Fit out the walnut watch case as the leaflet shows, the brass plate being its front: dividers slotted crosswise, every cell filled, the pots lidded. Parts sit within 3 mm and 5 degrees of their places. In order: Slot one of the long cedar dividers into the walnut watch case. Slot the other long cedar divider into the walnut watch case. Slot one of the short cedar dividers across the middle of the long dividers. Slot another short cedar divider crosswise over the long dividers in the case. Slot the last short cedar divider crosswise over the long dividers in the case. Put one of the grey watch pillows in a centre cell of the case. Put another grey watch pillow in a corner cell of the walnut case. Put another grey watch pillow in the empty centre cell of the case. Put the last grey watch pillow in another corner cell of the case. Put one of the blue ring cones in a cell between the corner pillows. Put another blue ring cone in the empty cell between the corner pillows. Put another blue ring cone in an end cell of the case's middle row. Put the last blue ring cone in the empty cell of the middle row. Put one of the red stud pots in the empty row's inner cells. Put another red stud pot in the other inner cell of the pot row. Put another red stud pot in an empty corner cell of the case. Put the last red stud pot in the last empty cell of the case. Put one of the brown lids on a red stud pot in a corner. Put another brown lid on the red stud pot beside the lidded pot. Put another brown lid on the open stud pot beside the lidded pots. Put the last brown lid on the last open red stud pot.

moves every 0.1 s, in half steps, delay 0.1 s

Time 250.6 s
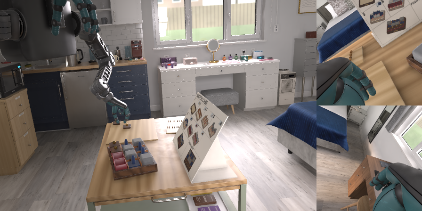C516 R452495404500600501591500459096t515488623i521606624m504606625r487607622e350487426 L440616599499600500401499484022t516471625i524434625m507434625r490460566e410540678

L498508622
L498508622500504500500
L496508623500504500500
L496508623
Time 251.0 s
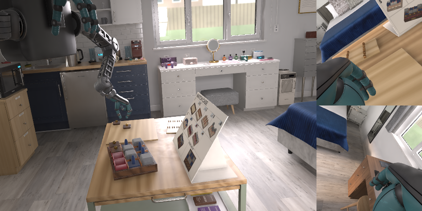C516 R452495404500600501591500459096t515488623i521606624m504606625r487607622e349487426 L440617623500600500401500487022t516471625i524434625m507434625r490460566e416518691

L497516611502504499500
L498532592
L496546564501504502500
L498552533
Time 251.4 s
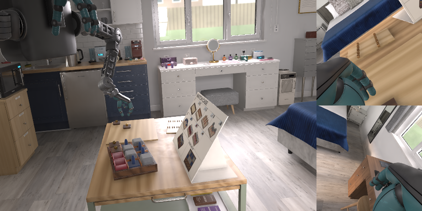C516 R452495404500600501591500459096t515488623i521606624m504606625r487607622e349487426 L440622644500600500401500489022t516471625i524434625m507434625r490460566e422502695

L498540513500502500500
L499520503
hold
hold
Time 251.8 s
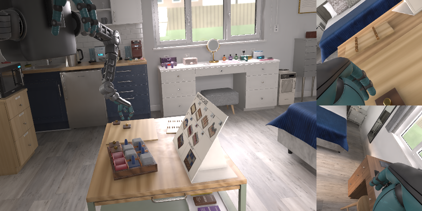C516 R452495404500600501591500459096t515488623i521606624m504606625r487607622e349487426 L439628647500600500400500491022t516471625i524434625m507434625r490460566e419506695

hold
L504510482500502500500
L506520469
L506530469500502500500
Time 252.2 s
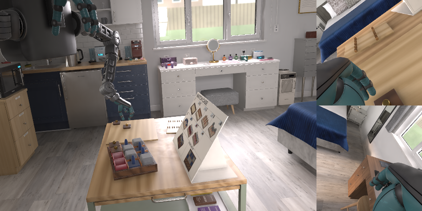C516 R452495404500600501591500459096t515488623i521606624m504606625r487607622e349487426 L440629645500600500400500491022t516471625i524434625m507434625r490460566e419507695

L504532482
L501532493
L500530496
hold
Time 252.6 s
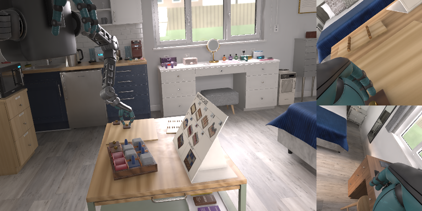C516 R452495404500600501591500459096t515488623i521606624m504606625r487607622e349487426 L440636642500600500400500492022t516471625i524434625m507434625r490460566e415515693

L500506500
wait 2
Lt500494500i500505500m500505500
hold
Lt500494500i500505500
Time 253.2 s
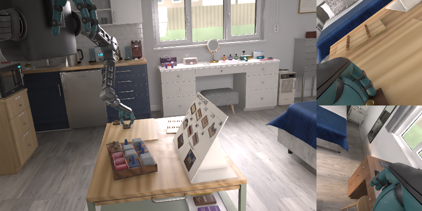C516 R452495404500600501591500459096t515488623i521606624m504606625r487607622e349487426 L441637642500600500400500492021t515471625i524435625m507435625r490460566e414516693

L498504501t500499499i500506500m500505500
Li500505500m500505500
Li500506500m500505500
Li500506500m500505500
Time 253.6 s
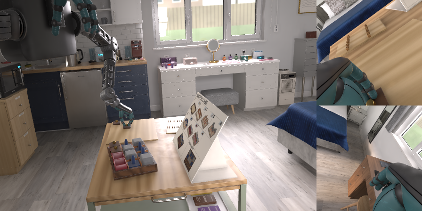C516 R452495404500600501591500459096t515488623i521606624m504606625r487607622e349487426 L441637642500600500400500492012t515469625i524442626m507442625r490460566e414516693

Li500506500m500503500
Lt500494499i499502499m500501499
Lt500491498m499502499r500500498
L496490500r500500497
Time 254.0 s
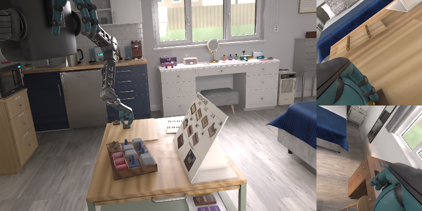C516 R452495404500600501591500459096t515488623i521606624m504606625r487607622e349487426 L441637642500600500400500492010t516471625i524447626m507445626r490460566e414516693

L496462502t500491498i500502499m499504499
L502430495502500499500t500493498m500506497r500500497
L503406480504498498500t500494499m500506497r500500497
L504410448505496497500
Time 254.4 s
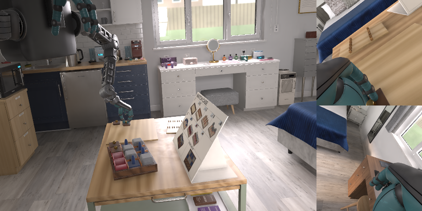C516 R452495404500600501591500459096t515488623i521606624m504606625r487607622e349487426 L440630641500600501400500492008t516468624i524446625m506444626r490460562e417511694

L503434414505494497500e502522492
L505462388503494496500t499493498m500505498r500499499
L506482376503496496500
L507492375503498496500
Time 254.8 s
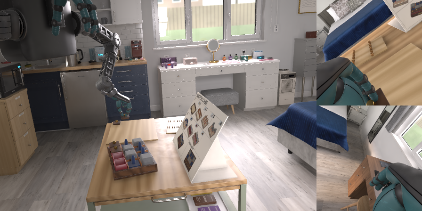C516 R452495404500600501591500459096t515488623i521606624m504606625r487607622e349487426 L441616626502600504401503488008t516468625i524447625m506444626r490460560e418513693

L507496375503498496500
L508496377503498496500
L508496377503496496500e478608405
L508496377503496496500e487598396
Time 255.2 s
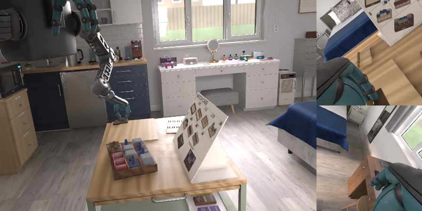C516 R452495404500600501591500459096t515488623i521606624m504606625r487607622e349487426 L442615602504600506401505486008t515468625i524447625m507444626r490459559e409536680

L507496375504498495500e491588387
L506496376505498497500e494574380
L507496378504496498500e497562377
L507494378503496496500e501548376
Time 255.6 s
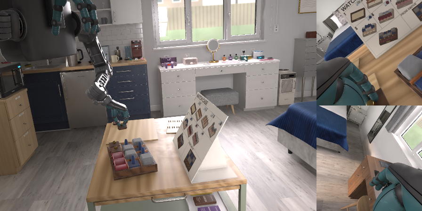C516 R452495404500600501591500459096t515488623i521606624m504606625r487607622e350487426 L443615578506599510402507483008t515468625i524447625m507444626r490459559e407555658

L505494379503496496500e502538374
L507494378503498496500e504526373
L507496378503496496500e506516372
L508496380503496496500
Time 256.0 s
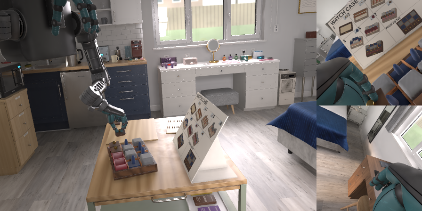C516 R452495404500600501591500459096t515488623i521606624m504606625r487607622e350487426 L444615553507599512402509481008t515468625i524447625m507444626r490459559e407563632

L507496378503496496500
L505502383504498498500e516482375
L504514393504498498500e537470384
L505528422503498496500i500501500r500499499e544466410
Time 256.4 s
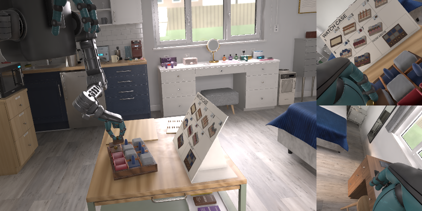C516 R452495404500600501591500459096t515488623i521606624m504606625r487607622e350487426 L445615529508599515403511478008t515468625i524447625m507444626r490459559e408562606

L504540457501496497500e534474441
L501538486e518486470
L499520498500500500500
L500504500
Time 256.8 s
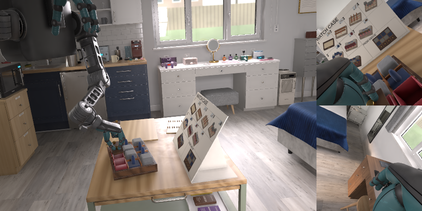C516 R452495404500600501591500459096t515488623i521606624m504606625r487607622e350487426 L445622518510598517404514476008t515468624i524447625m507444626r490458559e415557592

hold
hold
hold
hold
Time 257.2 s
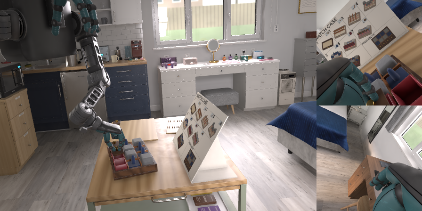C516 R452495404500600501591500459096t515488623i521606624m504606625r487607622e350487426 L445622518510598517404514477008t515468624i524447625m507444626r490458559e415557592

L500502500e519494497
Le536488494
Le544482492
L499500503501500502500e543482491
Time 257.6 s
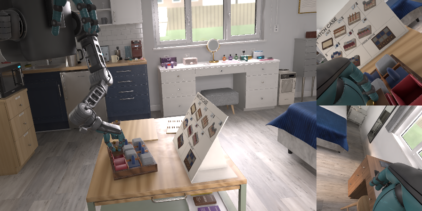C516 R452495404500600501591500459096t515488623i521606624m504606625r487607622e350487426 L446622518510598516404514477008t515468624i524447625m507444626r490458559e418556591

L498504501504498503500e531482486
L500506500505496502500e514486479
L500510496
L501514497503498501500e503492485
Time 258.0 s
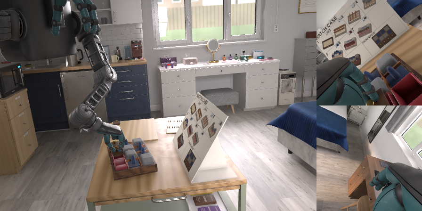C516 R452495404500600501591500459096t515488623i521606624m504606625r487607622e350487426 L445623518509598519404514475008t515468624i524447625m507444626r490458559e424552589

L497512495e505492484
L496506489e505490484
L495504491491500505500e509498504
L499508503482500512500e524504532
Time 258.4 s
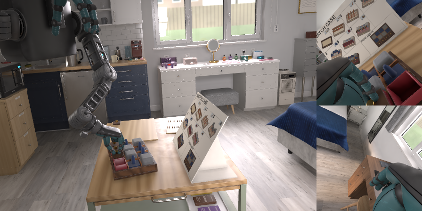C516 R452495404500600501591500459096t515488623i521606624m504606625r487607622e350487426 L445625516509598519404514475008t515468624i524447625m507444626r490458559e425550585

L506512515476500515500e532510555
L507512517475500516500e528512560
L504508511482500512500
L501504506
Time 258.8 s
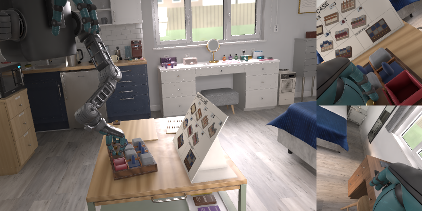C516 R452495404500600501591500459096t515488623i521606624m504606625r487607622e350487426 L446627518499600503404500473008t515468624i524447625m507444626r490458559e430552594

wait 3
Lt500496499m500503499
Lt500499500i499500500m500501500
Lt500502500i500498500m500498500
Lt500504500i500496500m500496500
Lt500507500i501487501m500490500r500500501
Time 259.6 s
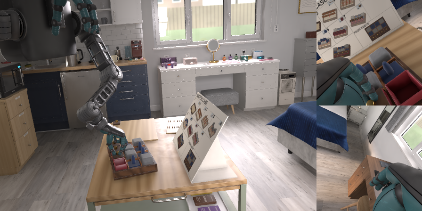C516 R452495404500600501591500459096t515488623i521606624m504606625r487607622e350487426 L446627518498600501404498473010t516470625i524446625m507443626r490458559e431552597

Lt500507500i501486500m500489500r500501504
Lt499506500i500486500m500490500r500501505
Lt499501500i500490500r500501505
Lt500496500i499494500r500501504
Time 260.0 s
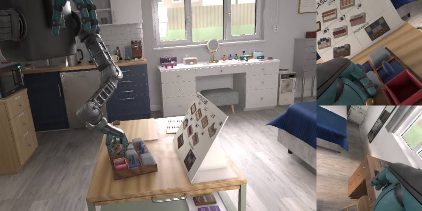C516 R452495404500600501591500459096t515488623i521606624m504606625r487607622e350487426 L446627518498600501404498473029t515477625i524433625m506432625r490459563e431552597

L500498500t500492499i499499500m499500500
L499488503t501485497i499507499m500506499r500500499
L501462502t502478493i499513497m500511496r500500497
L498444513t502478492i499513497m500511496
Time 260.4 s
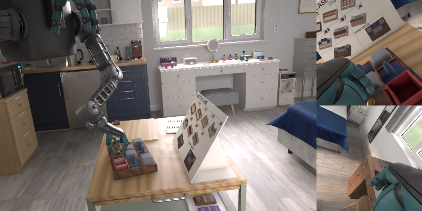C516 R452495404500600501591500459096t515488623i521606624m504606625r487607622e350487426 L445625518498600501404498473017t515466623i523434625m506434625r490459565e431552597

L492438541500502500500t499509502i501498501m500498501r500500502
L485452574500504500500r500500503e528502576
L480476602e525504596
L478498614501504502500m500498501e517502607
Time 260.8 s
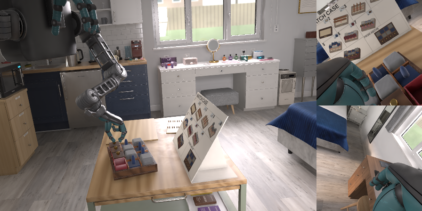C516 R452495404500600501591500459096t515488623i521606624m504606625r487607622e350487426 L444614527498600501403499475016t515467623i524436625m506436624r490460565e435553606

L477508622503504501500e509498613
L477506622e505490613
L478506619500502500500e501484611
L476506620500504500500e501476611
